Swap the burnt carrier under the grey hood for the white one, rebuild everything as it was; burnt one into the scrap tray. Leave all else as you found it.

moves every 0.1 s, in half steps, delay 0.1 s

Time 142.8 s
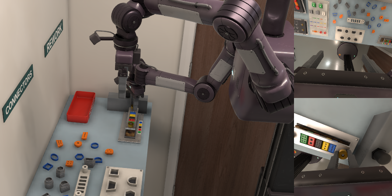C530 R505769685500600500445500583024e580712638 L492657533500600500503500600110e559584493

R502498499501392502500
R502498499501392502500
R502498499500392500500
R504498498500392500500
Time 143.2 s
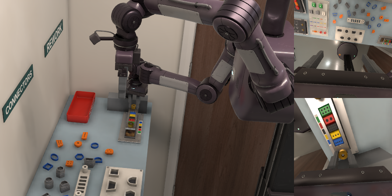C530 R505769685500600500403500525024e582713638 L492657533500600500503500600110e559584493

R504498498501392502500
R504498498500392500500
R504498498500392500500
R504498498500392500500
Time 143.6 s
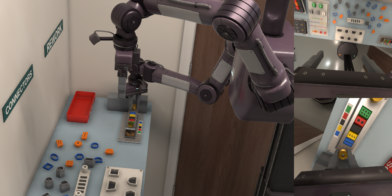C530 R505769685500600500417500445024e583714638 L492657533500600500503500600110e559584493

R504498498500390500500
R504498498500390500500
R504498498500392500500
R504498498500392500500e481490521
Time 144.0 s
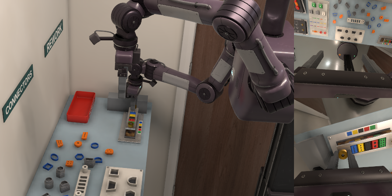C530 R505769685500600500486500401024e582713639 L492657533500600500503500600110e559584493

R504498498500392500500
R504498498500392500500
R504498498500392500500
R504498498500392500500
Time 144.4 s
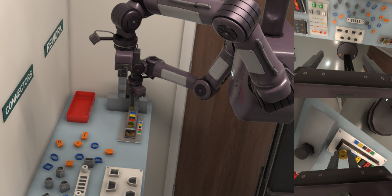C530 R505769685500600500564500423024e579711642 L492657533500600500503500600110e559584493

R504498498500392500500
R504498498500390500500e492488521
R504498500500390500500e496494511
R502498499500392500500e497496508
